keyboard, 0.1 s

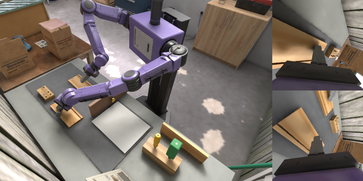R -341 788 802, -68 66 -31, -60 -75 -28, 0. L -448 825 600, -62 75 23, -70 -66 26, 0. Base. Camera 1624, 3 74 67, 100 -4 0

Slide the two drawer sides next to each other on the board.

L> a2 w13
